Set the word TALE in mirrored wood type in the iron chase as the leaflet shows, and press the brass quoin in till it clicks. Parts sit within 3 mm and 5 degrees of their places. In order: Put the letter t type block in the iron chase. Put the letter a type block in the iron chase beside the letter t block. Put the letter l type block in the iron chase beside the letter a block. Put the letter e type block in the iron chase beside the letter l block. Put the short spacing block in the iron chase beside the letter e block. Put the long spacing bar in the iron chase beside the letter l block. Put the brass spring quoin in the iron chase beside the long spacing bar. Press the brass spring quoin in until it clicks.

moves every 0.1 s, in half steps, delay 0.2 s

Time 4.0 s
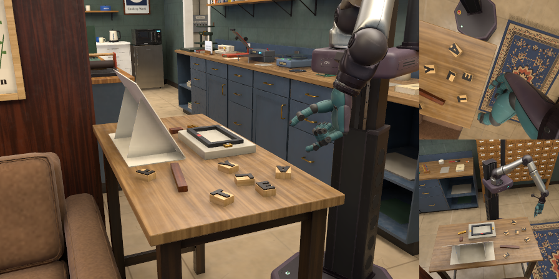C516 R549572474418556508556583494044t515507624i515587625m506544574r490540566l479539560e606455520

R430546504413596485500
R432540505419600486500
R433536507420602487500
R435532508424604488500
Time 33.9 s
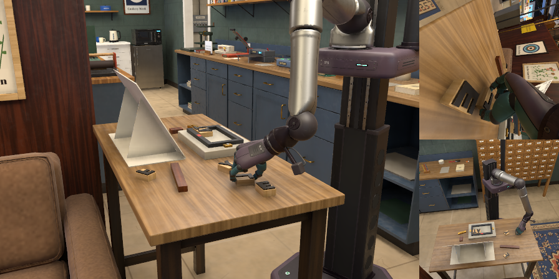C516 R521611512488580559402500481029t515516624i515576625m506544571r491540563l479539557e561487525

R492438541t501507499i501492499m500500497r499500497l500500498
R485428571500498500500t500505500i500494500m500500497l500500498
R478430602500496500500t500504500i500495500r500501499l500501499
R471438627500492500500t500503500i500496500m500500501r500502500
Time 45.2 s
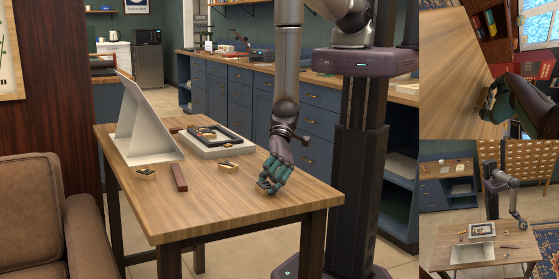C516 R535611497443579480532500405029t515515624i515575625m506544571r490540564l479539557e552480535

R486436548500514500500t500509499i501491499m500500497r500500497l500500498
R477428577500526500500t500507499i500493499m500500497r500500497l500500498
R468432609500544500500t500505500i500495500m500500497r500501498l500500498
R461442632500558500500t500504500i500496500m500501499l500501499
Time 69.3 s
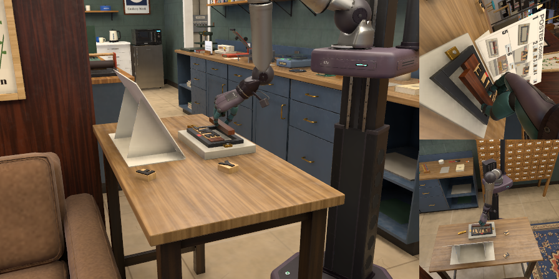C516 R507596608480584550407500462012t515527624i515564626m507544566r490542559l479541553e537464584

R503520497501496502500t500505499i500496499m499500503l500500502
R503524497t501510498i501492498m500500501r500500501l500500501
R503522497t501508498i501493498m500501498r499501498l500501499
R504514493500498500500m500500497l500501498
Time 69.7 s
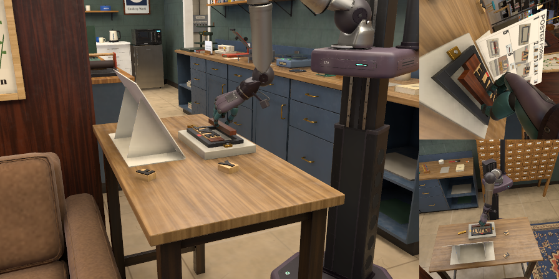C516 R508598608479584550408500461012t515527625i515564625m506544569r490541562l478540556e535467583

R507508490t500505499
R505504489497500495500i500494499m500500499r500500499
R506504495496500493500t500507498i500493498
R502506499498500487500m500500499r500500499l501500499
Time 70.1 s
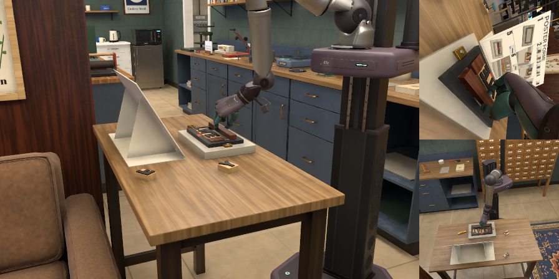C516 R508600607478584550408500460012t515527625i515564625m506544566r490542559l478541554e535469582

R504506501498500485500t502505499i501495499
R504504501t500502500i500499500l501500500
R506500502499500498500t500499500i500501500m500500501r500500501l500500501
R507498504497500503500t500496500i500503500
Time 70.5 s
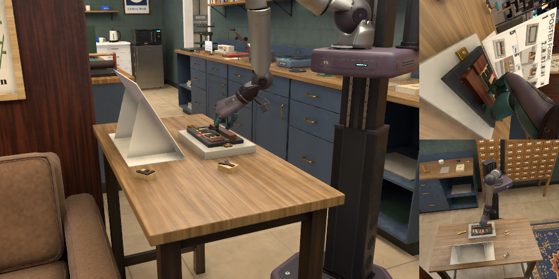C516 R508602607484586549408505460012t514527624i515564626m506544566r490542559l478541553e535467583

R509496505495500509500t500495500i500504500
R508494507492502519500t500497500i500504500
R508492507488504532500t501500500m500500502r500500502l500499502
R507490506484504541500m500501504r500500503l501498503
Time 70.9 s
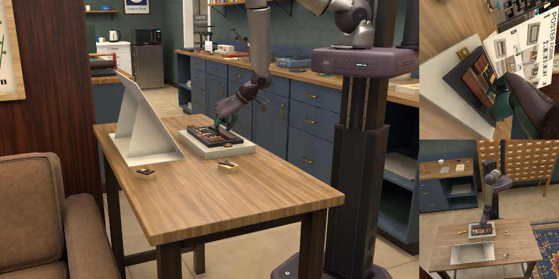C516 R509601607481586547408502460018t514523624i515568626m506544567r490542560l478541554e535468585

R507490504480502546500r500501503l501499504
R499492502482502540500t500501500m500501503r500500502l501499503
R488496497487500531500m500500502r500500502e485548531
R476498491m500500502l500500501e493524517
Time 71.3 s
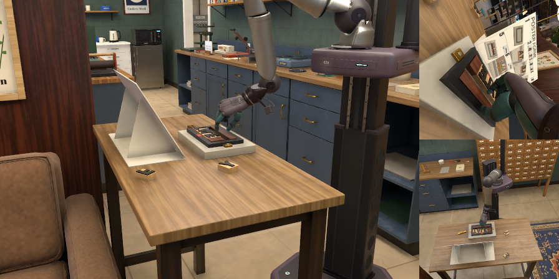C516 R509600607465585540409480463018t515524624i515570626m506545570r490542563l479539558e531477591

R470498489r500499501l500500501
R472498488m500500502r500499501
R476500491t501500500
R485500494m500499501r500499501
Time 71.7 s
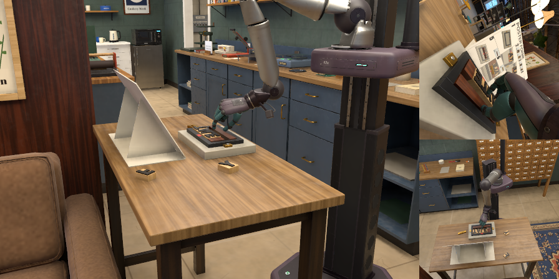C516 R505600606456582537412469464018t514524624i515570626m507545572r490541565l478539559e530479593

Rm500499501
Rt502501500
hold
hold
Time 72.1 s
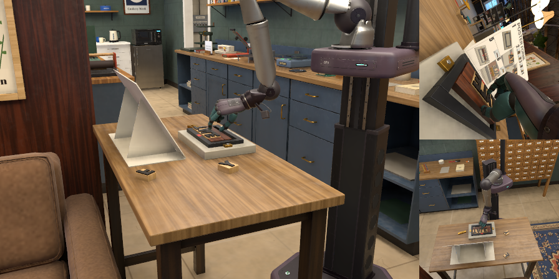C516 R502600605456582537412469464018t514524624i515570626m507543574r490540566l478539559e530479592

R500500500t502501500
R500498500t502495500i500505500
R506494502t503481500i500517500
R512488503t503464499i500528500
R517474507501500498500t503459495i500527499
R515460513500502492500t501468493i500520497
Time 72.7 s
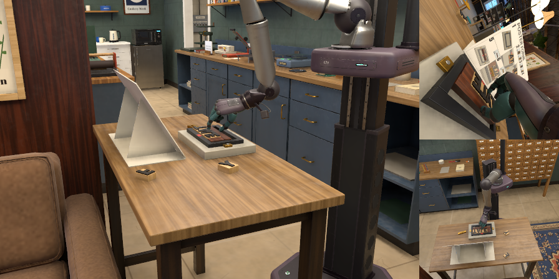C516 R502599605456582537412469464033t516514625i515580626m507543574r490540566l478539559e531478592

R506454537494514486500t500469490
R480448561482526482500t498497499i500503499
R457458589466546480500t498507503
R445470609453560476500t498510504
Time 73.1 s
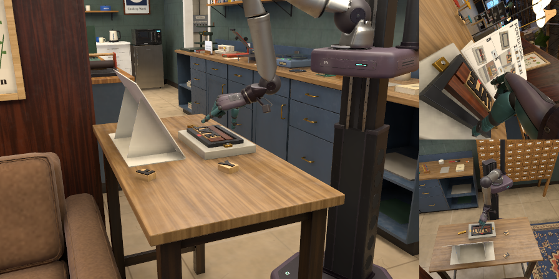C516 R504593608461584537410473467082t517477618i515604624m507543574r490540566l479539559e534468595

R443482617444570479500e550442607
R446488620440574484500t500504501e547464616
R450496619438576492500e543488623
R453502617438576498500e539506622
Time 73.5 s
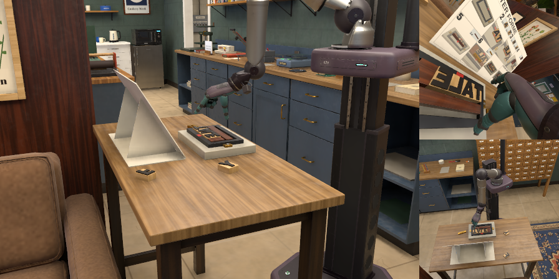C516 R495590626484597519402482510073t515487622i515605624m507543574r490540566l479539559e542457610

R456510614438576507500e537526622
R459518611440576513500
R463528604446572520500
R468538593454564520500
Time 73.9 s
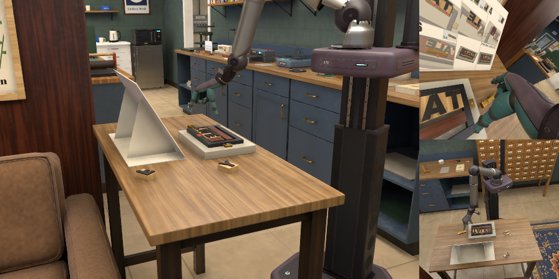C516 R488591641487599494414491550072t515488623i515605624m507543574r490540566l479539559e548460630

R478546568468548518500
R484548545481530513500
R493538523491516508500
R497526510497506503500
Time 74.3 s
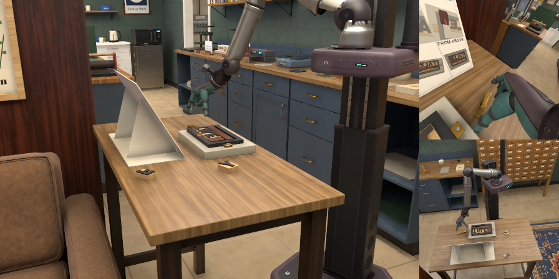C516 R482597655472593477436500577072t515488623i515605624m507543574r490540566l479539559e551471643

R501512502
hold
hold
hold
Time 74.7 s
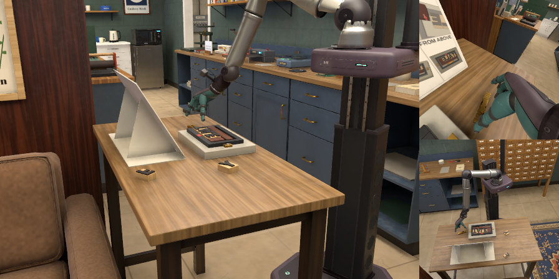C516 R481601657469592476439500580072t515488623i515605624m507543574r490540566l479539559e551474645

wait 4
R501518498500504500500
R499536498500506500500
R499552498500506500500
R498554499t500508502i500495502
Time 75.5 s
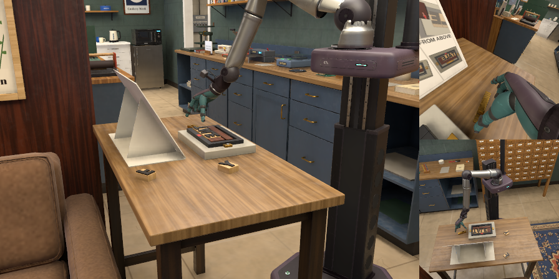C516 R481604657469592476441501580072t515488623i515605624m507543574r490540566l479539559e550476645

R500542500i500489502
R502528501
Rt500500501i500495500
R502506499t499504502i500498501
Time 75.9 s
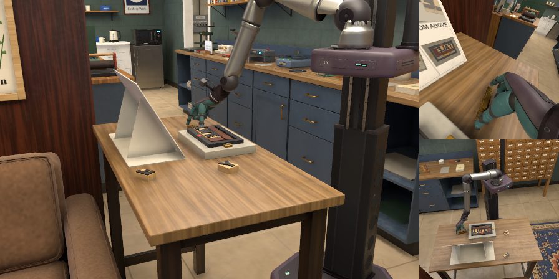C516 R480611657468592477442500581062t516493624i515596626m507543574r490540566l479539559e548483645

Rt499515503i500487502m500500497r500501498l500501498
Rt499526503i501476502r500500497l501500497
Rt499527503i501474501m500500497r500500497l501501497
Rt499527502i501474500m500500497r500500497l501501498
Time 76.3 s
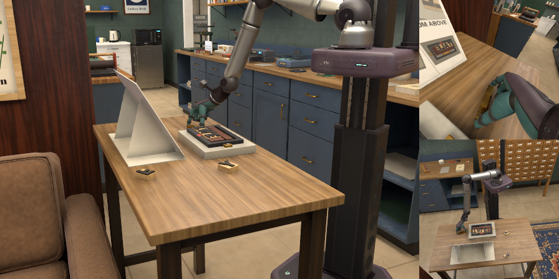C516 R481612657468592477442500581060t516495625i515595626m507544572r490540564l478540558e547484645

R502496499m500500497r500500497l501500498
R502488499m500500497r500500497l500500498
R506470493502502501500m500500497r500500497l500500498
R508446488
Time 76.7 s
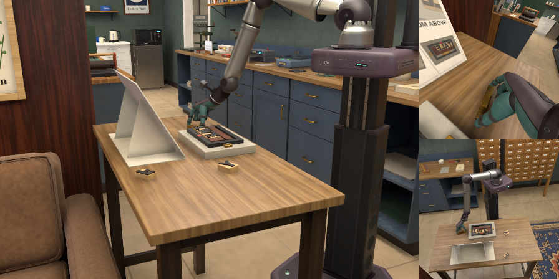C516 R481611657469592477442501581059t515495625i514595626m507544568r490540561l479540555e548483645

R520428466502504501500t501526502i502474501m500500497r500501497l500501498
R538416440501506498500
R559420407501512496500
R575434380501516496500m500501498r500501499l500501498e487410404
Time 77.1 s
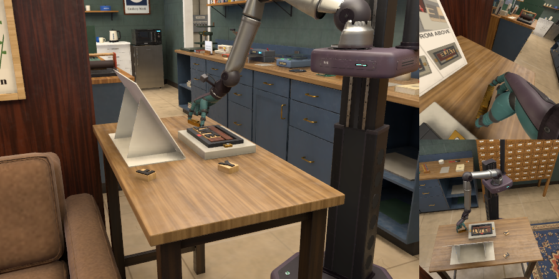C516 R483602653468592478443500582059t515496625i515595626m507544565r490541557l478541553e548473640

R587454361504520495500e479430394
R596472353504520493500
R593488354504520493500r499501499
R588500365502518492500
